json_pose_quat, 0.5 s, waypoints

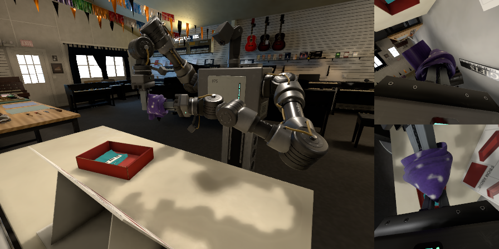R 556 -124 1117, 1 0 -100, 87 49 0, 10. L 531 -78 1120, 50 -86 0, 71 41 57, 5. Base. Camera 980 424 1254, -74 -60 -30, -62 78 -2
{"right": {"position": [0.556, -0.124, 1.117], "rotation": [0.003, 0.504, 0.864, 0.001], "gripper": 0.010}, "left": {"position": [0.531, -0.078, 1.120], "rotation": [0.691, 0.521, 0.478, -0.152], "gripper": 0.005}, "base": [0.000, 0.000, 0.000]}

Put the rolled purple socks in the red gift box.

{"right": {"gripper": 0.008}, "left": {"position": [0.533, -0.081, 1.120], "rotation": [0.691, 0.521, 0.478, -0.151], "gripper": 0.012}}
